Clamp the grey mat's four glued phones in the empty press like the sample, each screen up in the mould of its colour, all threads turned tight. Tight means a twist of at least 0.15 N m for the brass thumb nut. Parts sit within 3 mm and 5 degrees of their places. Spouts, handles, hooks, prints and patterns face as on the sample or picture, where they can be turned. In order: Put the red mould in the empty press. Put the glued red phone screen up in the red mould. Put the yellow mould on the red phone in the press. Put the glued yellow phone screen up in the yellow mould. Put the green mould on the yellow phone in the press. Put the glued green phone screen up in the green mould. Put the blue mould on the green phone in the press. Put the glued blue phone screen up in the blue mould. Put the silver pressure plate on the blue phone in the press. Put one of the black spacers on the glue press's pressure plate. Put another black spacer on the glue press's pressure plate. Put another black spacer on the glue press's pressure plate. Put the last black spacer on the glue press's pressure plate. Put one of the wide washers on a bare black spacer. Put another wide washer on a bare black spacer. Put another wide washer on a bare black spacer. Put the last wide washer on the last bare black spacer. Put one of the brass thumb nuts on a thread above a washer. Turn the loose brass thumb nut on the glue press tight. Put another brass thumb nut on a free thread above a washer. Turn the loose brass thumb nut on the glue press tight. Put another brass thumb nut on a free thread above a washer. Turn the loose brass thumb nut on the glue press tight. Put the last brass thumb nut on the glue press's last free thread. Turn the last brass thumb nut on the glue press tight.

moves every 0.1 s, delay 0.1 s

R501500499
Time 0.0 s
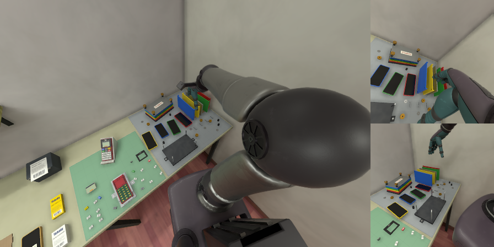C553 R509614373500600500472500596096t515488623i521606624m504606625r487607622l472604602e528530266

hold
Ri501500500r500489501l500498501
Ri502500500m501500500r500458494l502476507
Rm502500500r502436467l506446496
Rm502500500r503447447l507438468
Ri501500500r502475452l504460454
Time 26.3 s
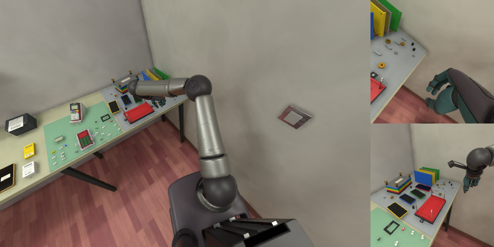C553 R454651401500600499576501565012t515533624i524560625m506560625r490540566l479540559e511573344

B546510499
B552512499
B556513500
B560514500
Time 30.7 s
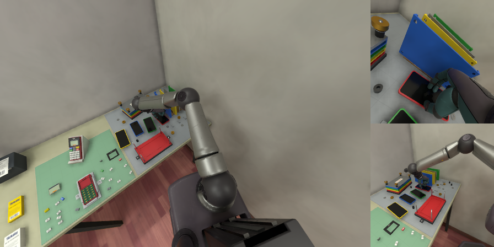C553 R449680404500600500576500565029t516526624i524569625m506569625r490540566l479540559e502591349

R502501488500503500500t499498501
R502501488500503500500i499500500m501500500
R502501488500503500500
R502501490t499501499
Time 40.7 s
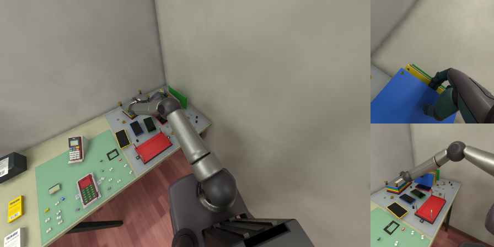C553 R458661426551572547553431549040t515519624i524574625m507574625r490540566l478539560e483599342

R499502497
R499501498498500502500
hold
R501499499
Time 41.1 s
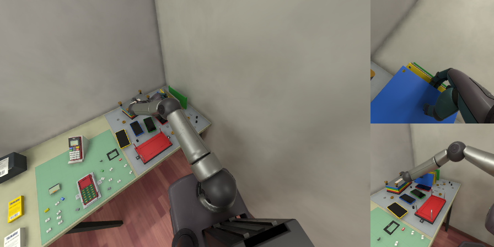C553 R458662425550574546554433550040t515519624i524575625m507575625r490540566l478539560e483599342

hold
hold
R500499498496500505500
R499499497492500509500
R498497496488500513500
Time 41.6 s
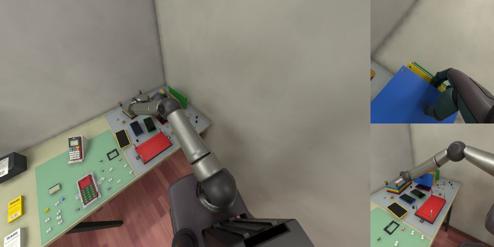C553 R457662425547577544556436552040t515519624i524575625m507575625r490540566l478539560e485597343

R498496495486500515500
R498494496485500517500
R498494496484500517500
R498494497485500516500
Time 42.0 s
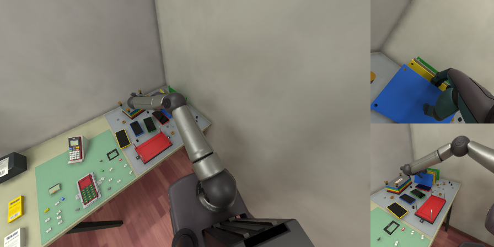C553 R456662423532590530566457561040t515519624i524574625m507575625r490540566l478539560e492591345

R499494498486500515500
R500494499489500513500
R501495499491500510500
R502497499494500506500
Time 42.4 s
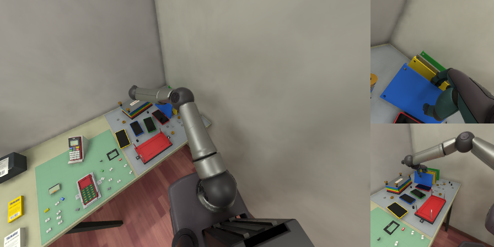C553 R454660422515598514572479566040t515519624i524574625m507575625r490540566l478539560e498588346

R502498499497500503500
hold
hold
hold
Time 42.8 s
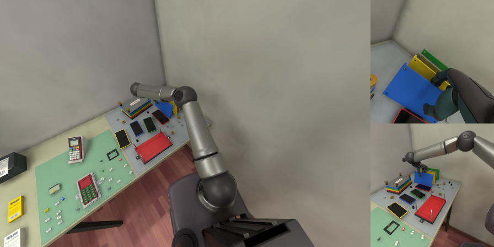C553 R454660422512599510573484567040t515519624i524574625m507575625r490540566l478539560e499587347

Rt500504500i500496500m500495500
hold
Rt500504500i500496500m500495500
Rt500503500i500496500m500495500
Rt500503500i500496500m500495500
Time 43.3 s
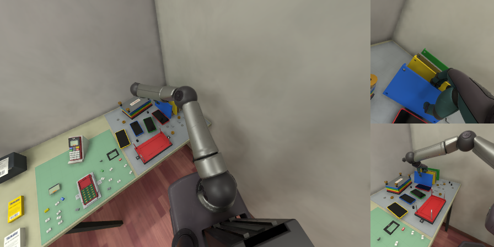C553 R454660422512599511573484567032t515523624i524570625m507570625r490540566l478539560e499587347

Ri500496500m500495500
Rt500503500i500496500m500495500
Rt499503500i500496500m500495500
Rt499503500i500496500m500495500
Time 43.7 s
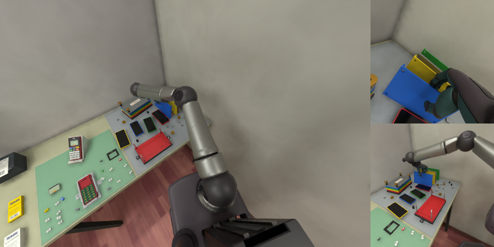C553 R454660422512599511573484567023t516526624i524565625m507563625r490540566l478539560e499587347

Rt500503500i500496500m500495500
Rt500504500i500496500m500495500
Rt500504500i500496500m500495500
Rt500499500i500496500m500495500
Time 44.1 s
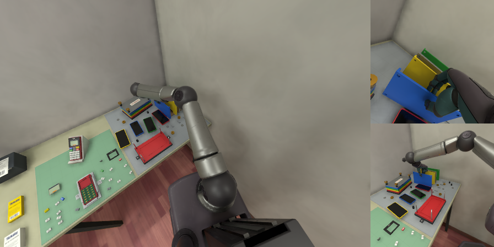C553 R454660422512599511573484567014t515530624i524560625m507557625r490540566l478539560e499587347

Ri500495500m500495500
Ri500495500m500495500
Ri500495500
Ri500495500
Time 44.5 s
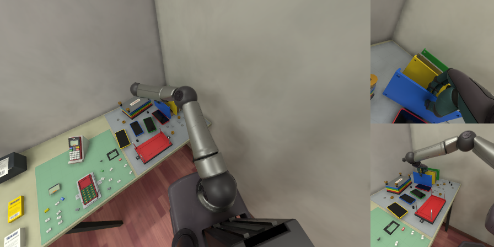C553 R454660422512599511573484567010t515528624i524555625m507551626r490540566l478539560e499587347

Rt500505499i500499499m500498499l501500499
Rt501511498i499497498m499496498r500500498l501500498
Rt501517496i498495497m499494496r500500497l501500497
Rt502517495i498494498m499492496
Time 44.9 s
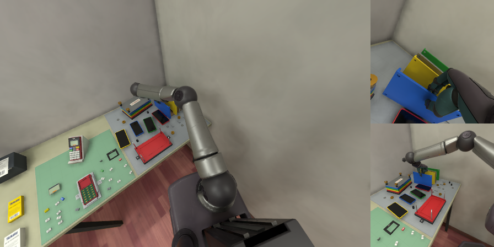C553 R454660422512599511573484567003t515533624i523551624m506549625r490540565l479539559e499587347

Rm499491495r500500497l501500497
Rm499490495r500500497
Rt501514496i499494498l501500498
Rr500500497l500500498
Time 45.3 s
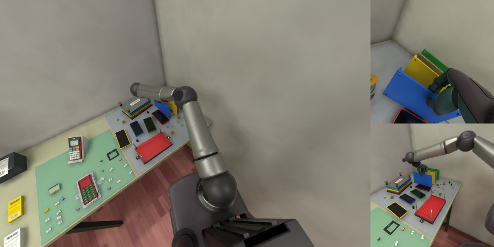C553 R454660422512599511572484567000t515534624i523550624m506549625r490540561l479539555e499587347

Rl500500498
hold
Ri499495498r500501497l500501498
R501498499
R501494499
R501489499
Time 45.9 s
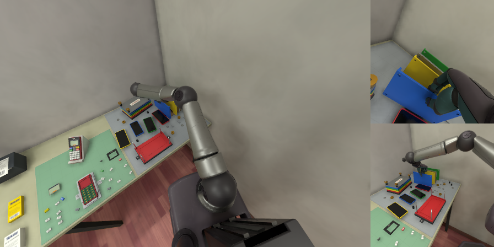C553 R454660422512599510572484567000t515534624i523550624m506549625r490541557l479540552e499587347

R502481500r499501499l500501499
R505477501501501499500
R510480505502504498500
R513488507503505497500m499492496r500502499l500501500
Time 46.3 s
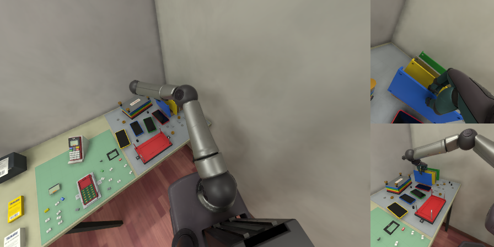C553 R455654422512599511573484566000t515534624i523550625m506548625r490541556l478541551e500585346

R512496507503504497500
R509501504
R505501502501501499500
hold
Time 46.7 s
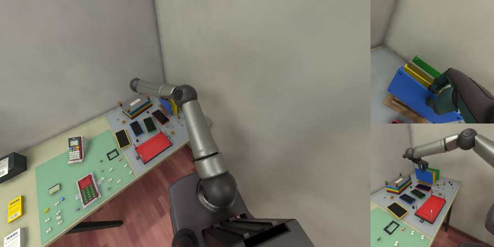C553 R458653425516598513575479563000t515534624i523550625m506548625r490543556l478542551e499585346

hold
hold
R502499499499498502500
R503499499498495504500
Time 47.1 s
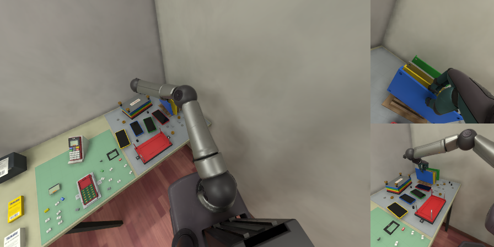C553 R459653425516598513575479563000t515534624i523550625m506548625r490543556l478542551e500586346

R503500500498493506500
R503500500498493506500
R502500499498495505500
Rt500515495m499493496
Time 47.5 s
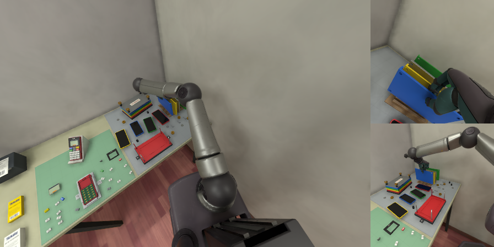C553 R459654425509599512571485569000t516534624i523550625m506548625r490543556l478542551e505583346

hold
R501499499500500500500
hold
hold
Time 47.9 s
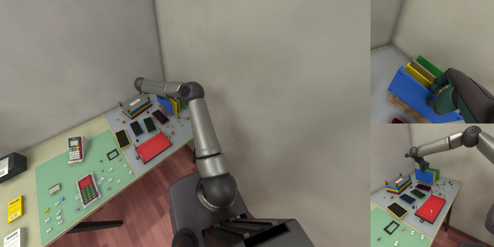C553 R459654425508599511571487570000t515534624i523550625m507548625r490543556l478542551e506582347

R502500499
R501501499
R501504499
R501505499
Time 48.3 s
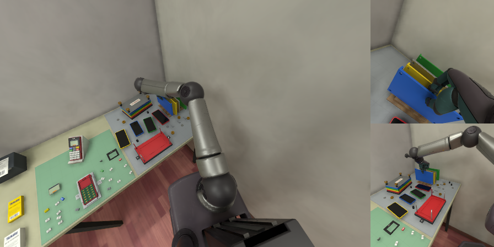C553 R459654425508599511571487569000t515534624i523550625m507548625r490543556l478542551e506583347

R501507499
R501498499
R501498499
hold
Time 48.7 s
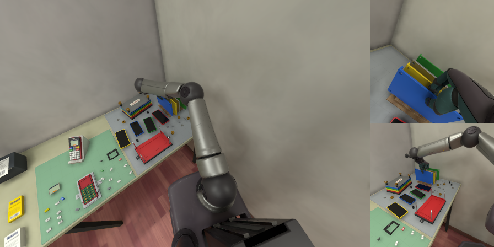C553 R459654425508599511571487569000t515534624i523550624m507548625r490543556l478542551e505583347

hold
hold
Rt499515494
hold
R501498499
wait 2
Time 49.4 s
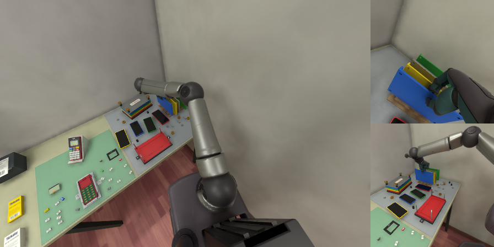C553 R459654425508599511571487569000t515534624i523550624m507548625r490543556l478542551e506583347

hold
R501500499
R501502499
R501504499
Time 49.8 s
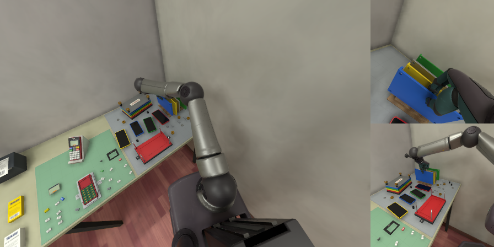C553 R459655425508599511571487569000t515534624i523550624m507548625r490543556l478542551e505583347

R501505499
R501506499
R501506499
R501505499
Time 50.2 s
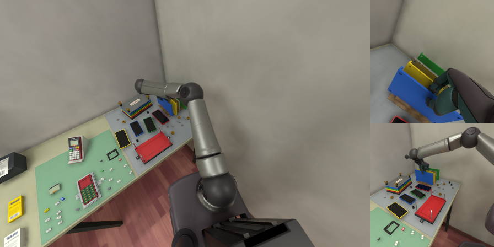C553 R458657425508599511571487569000t515534624i523550624m507548625r490543556l478542551e505584347

R501504499
hold
hold
hold
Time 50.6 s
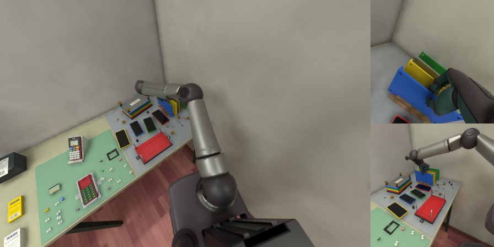C553 R459658425508599511571487569000t515534624i523550624m507548625r490543556l478542551e505585347

R502499499t499511497i499496498m499495497
Rt500504499i500499499m500498499
Rt500499500i500501500m500501500
R501499499t500497500i500503500m500503500
R500499499t500495500i500505501m500505500
R499497498t500483500i500521501m501521500r500498504l501498502
R499493497t500473500i501529501m500529500r500499504l500499503
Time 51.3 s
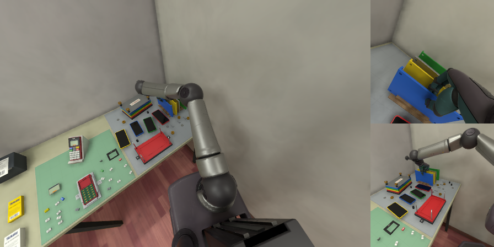C553 R458658425508599511571487569009t515530624i523554625m507552625r490543556l478542551e505585347

R499487497t500467500i500536500m500539500r500498507l501498506
R501480499t500480500i500526500m500536500r500500504l500500504
R503476498t500492500m499533499l500499502
R501478490499501501500i500510499m498524497r500500502l500500502
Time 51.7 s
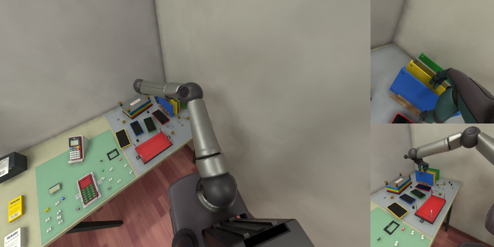C553 R457654424508599511570487570074t515498624i523588626m507587625r490541562l478540557e505582346

R496482478498502502500m499511499r500500502
R487490464495503504500i500501500m500496501
R482497457493504505500m501490502r500500502l501500501
R483502460492503506500
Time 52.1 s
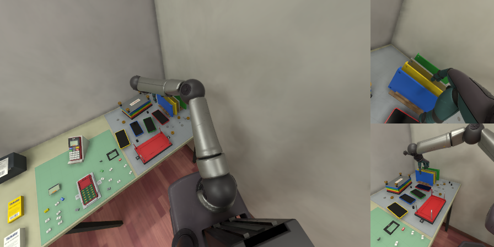C553 R454648415505600507573491568084t515499625i523595625m506602624r490541564l478540558e506577344

R487502469493503505500m500495501r500499501
R493501481r500499501l500499501
hold
hold
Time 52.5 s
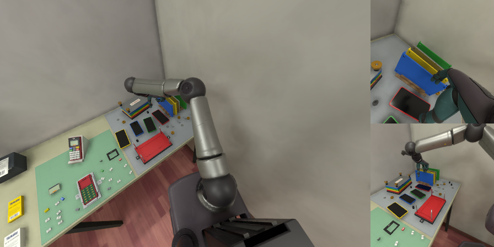C553 R449649405500600500575500566081t515499625i523595626m506595625r490540566l479539559e506576343

hold
hold
hold
hold
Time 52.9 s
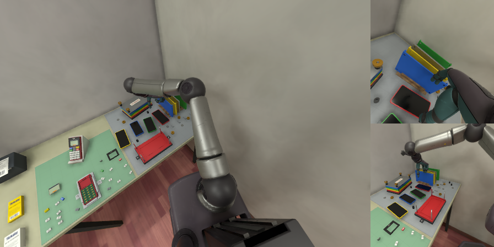C553 R449649405500600500575500566081t515499625i523595626m506594625r490540566l478539560e506576343

R502508499t500498500i500501500m500502500
R502519498
R503534497
R504544497
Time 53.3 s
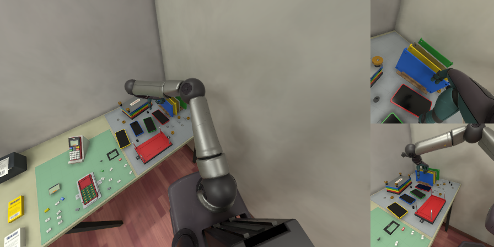C553 R449655405500600500575500566084t515497625i523596626m506596625r490540566l478539560e506578345

R504548497
R503546497
R502537498
R502526498
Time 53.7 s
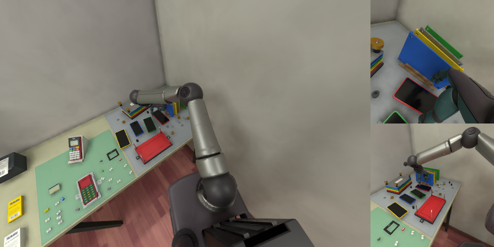C553 R450672404500600500575500566084t515497625i523596626m506596625r490540566l478539560e504585347

R502514499
R501506499
hold
hold
